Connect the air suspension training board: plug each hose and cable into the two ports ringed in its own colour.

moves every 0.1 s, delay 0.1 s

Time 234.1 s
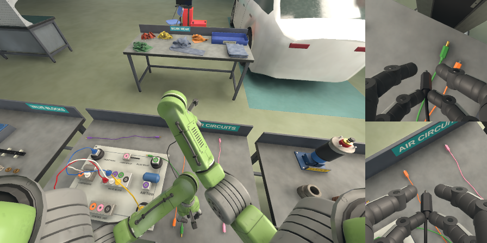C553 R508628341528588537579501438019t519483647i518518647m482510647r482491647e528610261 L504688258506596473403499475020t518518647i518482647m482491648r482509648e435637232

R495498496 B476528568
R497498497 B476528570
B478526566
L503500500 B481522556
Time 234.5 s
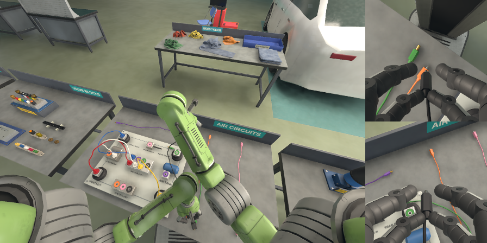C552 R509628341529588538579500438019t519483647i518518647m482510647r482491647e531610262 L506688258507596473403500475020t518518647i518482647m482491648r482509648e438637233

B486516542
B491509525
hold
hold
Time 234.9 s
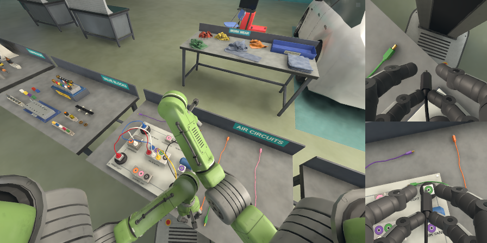C552 R510627342529588538579500438019t519483647i518518647m482510647r482491647e532611264 L506688259507596473403500475020t518518647i518482647m482491648r482509648e439637235

hold
hold
hold
hold
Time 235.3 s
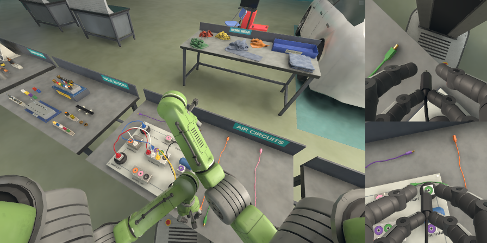C553 R509628341529588538579501438019t519483647i518518647m482510647r482491647e529610262 L505688258506596473403499475020t518518647i518482647m482491648r482509648e436637233

hold
hold
hold
hold
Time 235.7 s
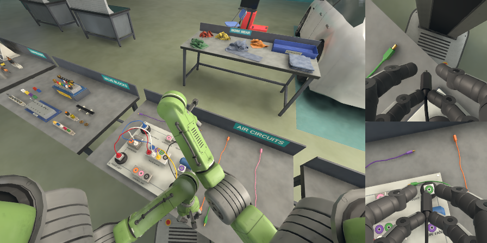C552 R509628341529588538579501438019t519483647i518518647m482510647r482491647e530610263 L505688258507596473403500475020t518518647i518482647m482491648r482509648e438637234

hold
hold
hold
hold
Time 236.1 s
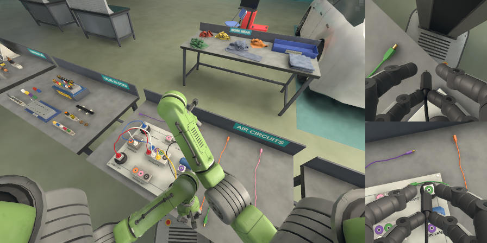C552 R509628341529588538579501438019t519483647i518518647m482510647r482491647e529610263 L505688258506596473403499475020t518518647i518482647m482491648r482509648e437637233

R494495497501498499500 L492499503503501501500
R487491496502496498500 L482499509505501501500
R476484495503494497500 L468499517509502502500
R468481494504492497500 L457498523512503503500
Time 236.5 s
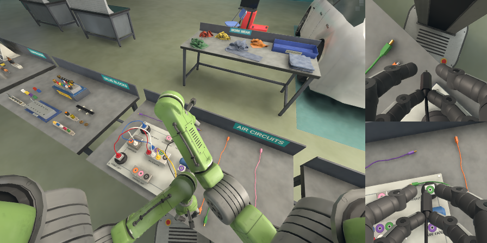C552 R506626341529587540580500440019t519483647i518518647m482510647r482491647e528610263 L501688260505597476403500476020t518518647i518482647m482491648r482509648e435637232

R462480494504491497500 L451498526514503504500
R460483496502492498500 L450499527515503504500
R460490501499494501500 L451500528515503504500
R463500506495496503500 L452501530516503504500
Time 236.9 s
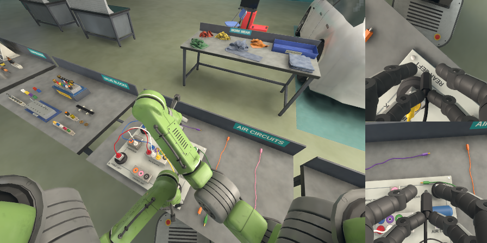C552 R492618340528584547587499450019t519483647i518518647m482510647r482491647e521606264 L483687272501600494402500480020t518518647i518482647m482491648r482509648e429636221

R473510510491499505500 L453502531516502504500
R484517512489502506500 L454504532516501504500
R493517510491503506500 L457507534516499504500
R498511506494502505500 L460510535516498504500
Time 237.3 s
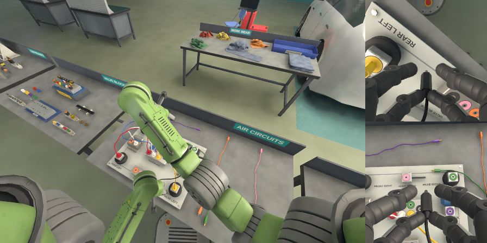C552 R479622343523590538587498452019t519483647i518518647m482510647r482491647e514599271 L463689286497599515402500482020t518518647i518482647m482491648r482509648e434636206

R500505502 L464515533515497504500
L471519529513497503500
R501500499 L481520520510498502500
L490516510506499502500
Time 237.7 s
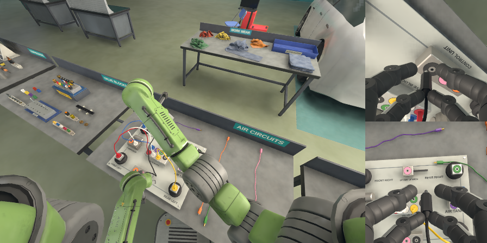C552 R478625345520593532587499450019t519483647i518518647m482510647r482491647e514599273 L447695300493594534402500479020t518518647i518482647m482491648r482509648e446638202

L497509503
hold
hold
hold
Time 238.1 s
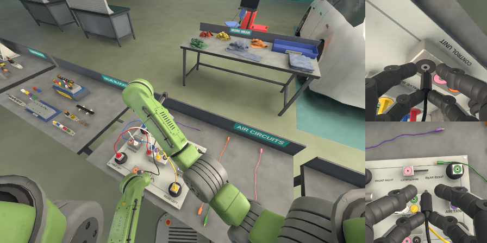C552 R478625345519593532587499450019t519483647i518518647m482510647r482491647e514599273 L445699303491592538402500478020t518518647i518482647m482491648r482509648e448638202

hold
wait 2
L502499500
hold
L501499499
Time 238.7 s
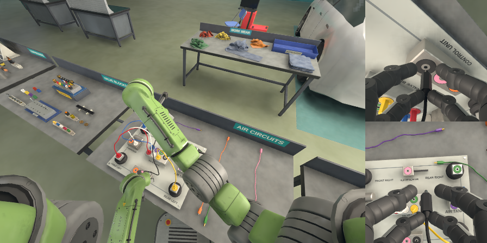C552 R478625345519593532587499450019t519483647i518518647m482510647r482491647e514599274 L445699303491592538402500478020t518518647i518482647m482491648r482509648e448638202

hold
hold
L501502499500500499500
L500505499
L500506499
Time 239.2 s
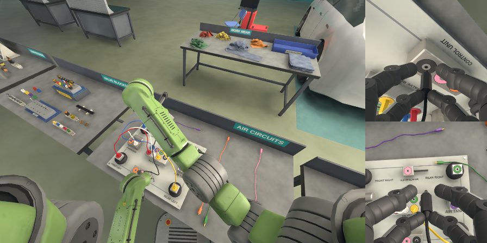C552 R478625345519593532587499450019t519483647i518518647m482510647r482491647e514599274 L445699303492592538402500478020t518518647i518482647m482491648r482509648e448638202

L500506500
L501505500
L501506499
L501512498
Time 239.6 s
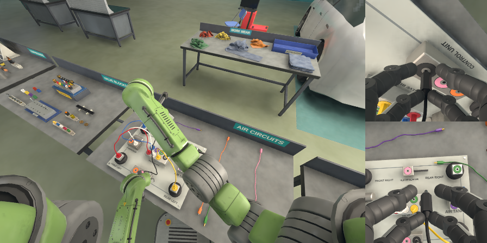C552 R478625345519593532587499450019t519483647i518518647m482510647r482491647e514599274 L445702303492592539402501478020t518518647i518482647m482491648r482509648e449639202

L501517498499500500500
L500518497
R500500500 L500519497
hold
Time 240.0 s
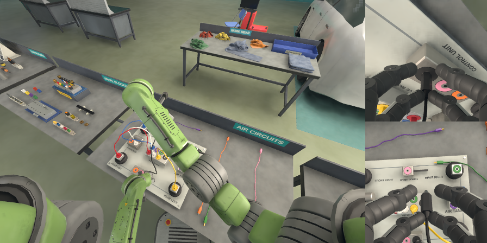C552 R478625346519593533587499450019t519483647i518518647m482510647r482491647e513599275 L444704305491591540402501478020t518518647i518482647m482491647r482510647e448639203

hold
hold
L500512498
L500505498
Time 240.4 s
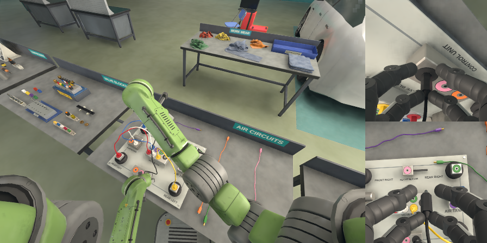C552 R478625346519593533587499450019t519483647i518518647m482510647r482491647e513599275 L444705305491590542402501478020t518518647i518482647m482491647r482510647e448639203

L500500498
L500496498
L501495498
L501496499m500516493
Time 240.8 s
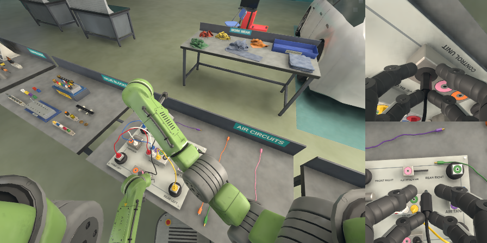C553 R478625345519593532587499450019t519483647i518518647m482510647r482491647e514599273 L445704303492592538402500478020t518518647i518482647m482491648r482509647e449639202

hold
hold
hold
hold
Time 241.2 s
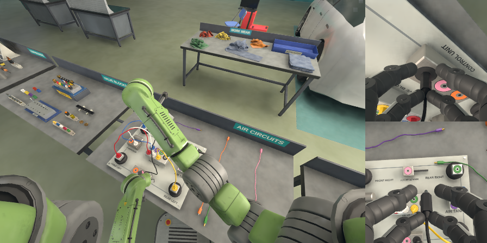C552 R478625345519593532587499450019t519483647i518518647m482510647r482491647e514599274 L445703303492592538402500478020t518518647i518482647m482491648r482509647e449639203

R501501499499501500500 Lt500497500i500503500m500512494r500490495
R501509501496502502500 L501499499t500499500i500501500m500489498r500511499
R501519503493504504500 L501498498m500488498r500513498
R502533507488507508500 L501493496t500501500i500499500m500487498r500513499
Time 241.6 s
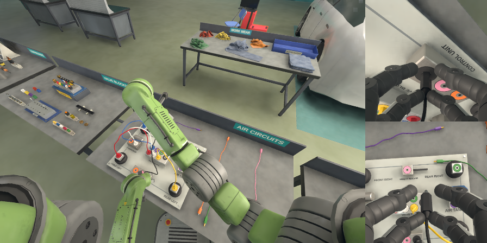C552 R478627345519594530586499449019t519483647i518518647m482510647r482491647e514598274 L445703303492592538402500478017t518516647i518483647m482491647r482509647e449639203

R501546510484510511500 L503486493m500494500r500506500
R501552512482511514500 L507475490500498500500m500500501r500500501
R501554511482512515500 L510466487501497500500r500497501
R500554509484513515500 L510464487501497501500
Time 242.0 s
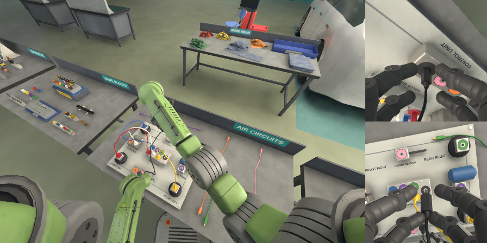C552 R477644349508599507579498439019t519483647i518518647m482510647r482491647e516599283 L446697301492592538403501477019t518517647i518483647m482480646r482520646e447637200

R500554505485514516500 L507465489501498501500m500502500
R501553498487516516500 L503470491501499500500
R502553492488517516500 L499476492e502497495
R502552484490519515500e512518499 L499485494500501500500e504501497
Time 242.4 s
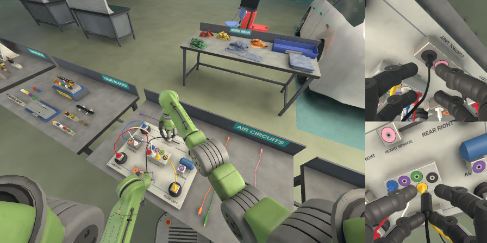C553 R477667351486598485565498424019t519483647i518518647m482510647r482491647e521605291 L449683296490591539403500474019t518517647i518483647m482482646r482518647e441633196

R502550479492520515500e522536480 L500492497e502501499
R502547477495520513500e515529483 Le501500501
R502546477496517511500e518539473 Le499501501
R500533485498511507500
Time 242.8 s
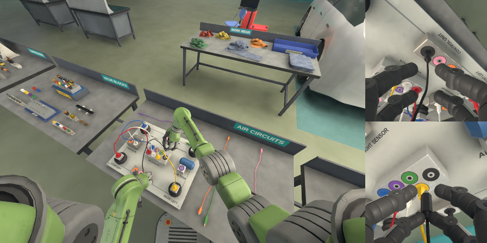C553 R476688343462590480543498410019t519483647i518518647m482510647r482491647e528616285 L448678295490592539403500475019t518517647i518483647m482482646r482518647e442632195

R501525491499505504500
R500510498
hold
R500500499
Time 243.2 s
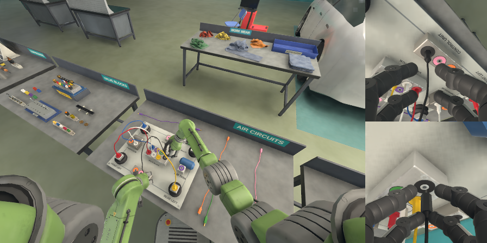C552 R476698340454587482533499406019t519483647i518518647m482510647r482491647e531624281 L448679295490592539403500475019t518517647i518483647m482482646r482518647e442633196

hold
hold
hold
R499501499
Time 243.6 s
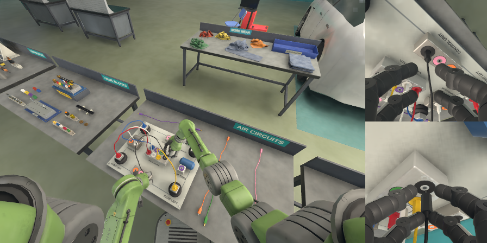C552 R476699340454587483533499406019t519483647i518518647m482510647r482491647e531624281 L448679295490592539403501475019t518517647i518483647m482482646r482518647e442633195

R498503500501500500500
R499505500
R500506499
R500506498
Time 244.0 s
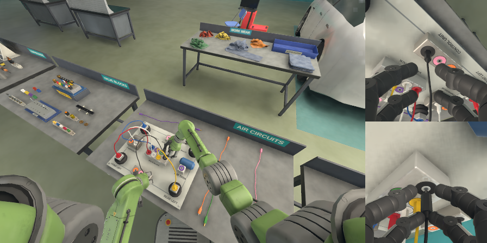C552 R475700340454587483533500406019t519483647i518518647m482510647r482491647e531625281 L448679295490592539403501475019t518517647i518483647m482482646r482518647e442633195

R500506498
R500511497
R500518496
R501520495
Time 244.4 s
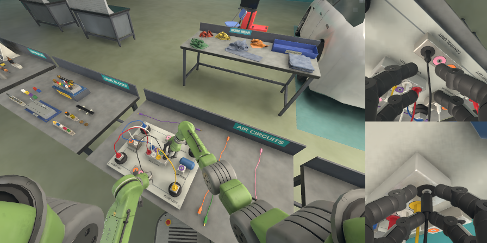C552 R474702340453587484533500406019t519483647i518518647m482510646r482491647e531625282 L448679296490591539403501475019t518517647i518483647m482482646r482518647e442633196

R502521494
hold
R501517494
hold
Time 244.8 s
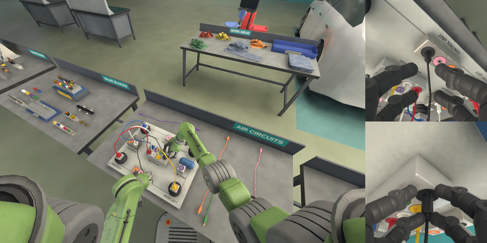C552 R474704341451586484533502406019t519483647i518518647m482511646r482491646e530626284 L447679296490591539403500475019t518517647i518483647m482482646r482518647e441633197

hold
R501511495
R501504496
R501499498
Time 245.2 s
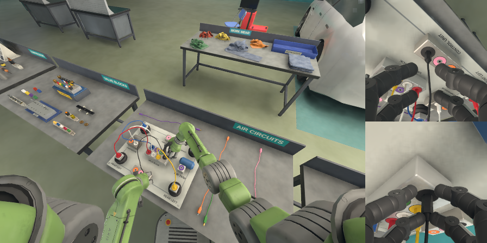C552 R474704341451586484533501406019t519483647i518518647m482511646r482491646e530626283 L447679296490591539403500475019t518517647i518483647m482482646r482518647e441633197

R501495499500500498500
R501495499
hold
hold
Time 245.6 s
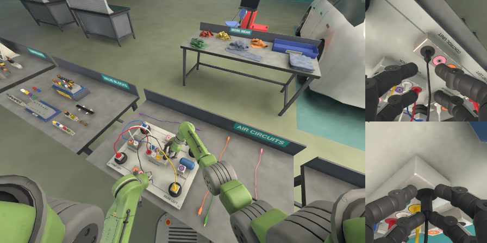C553 R475702339453587483533500406019t519483647i518518647m482510647r482491647e531625281 L448679295490592539403501475019t518517647i518483647m482482646r482518647e442633195

hold
Rm500509500r500491500
R501498499m500511500r500489500
R505490500m500512500r500488500
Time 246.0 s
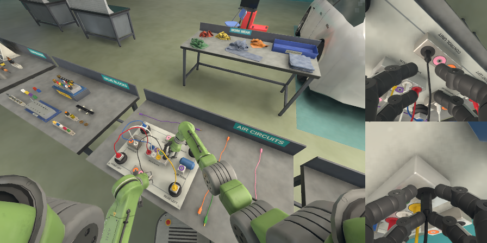C552 R475702340453587484533500406019t519483647i518518647m482509646r482491647e531625281 L448679295490592539403500475019t518517647i518483647m482482646r482518647e442633195

R511480501500501499500m500505500r500495500 L501499498
R516466501501503498500m500501500r500499500 L501495499500501500500
R520454499501504497500m500498500r500502500 L501489500
R521447496501505495500 L502474502501503500500
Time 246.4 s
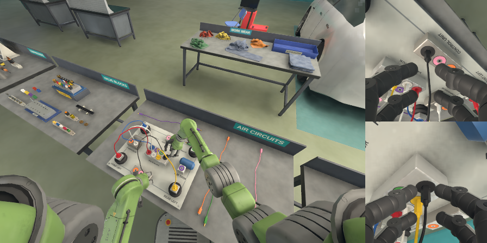C552 R479694340454588485531500405019t519483647i518518647m482519646r482481647e533624278 L448678295491592539403501475019t518517647i518483647m482482646r482518647e442633195

R521446494502507493500 L503461503501505501500
R521448492502508491500 L504453505501507501500
R522452490501509490500e502491492 L505452506502508500500e505497519
R522457489501509489500 L506455506502509500500
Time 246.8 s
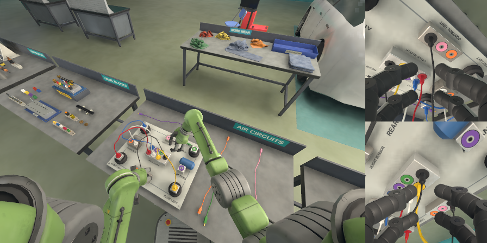C552 R488672339461592493522501402019t519483647i518518647m482518646r482482647e536619271 L449664297493591541402500482019t518517647i518483647m482482646r482518647e443633200

R522463490501508489500 L507461506502508501500
R517474492500506492500 L506473504502506501500
R511483495500503495500 L504483502501504500500
R505492497500501497500 L502492501
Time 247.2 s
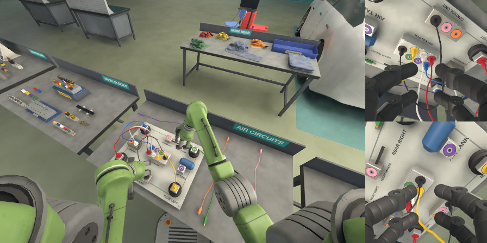C552 R496658335474596498510501401019t519483647i518518647m482518646r482482647e538616266 L451649300497590544400500493019t518517647i518483647m482482646r482518647e444633207

L501497500500501500500
hold
Re499494501
hold
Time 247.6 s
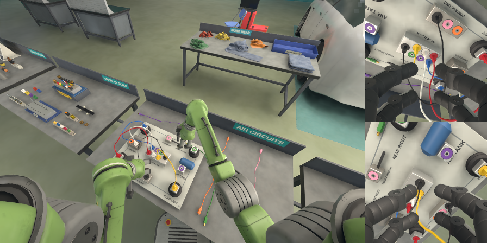C552 R498656335476597498509501400019t519483647i518518647m482518646r482482647e538614265 L452646300498590544400500495019t518517647i518483647m482482646r482518647e445632208

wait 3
R500500499
hold
hold
R500500499
hold
hold
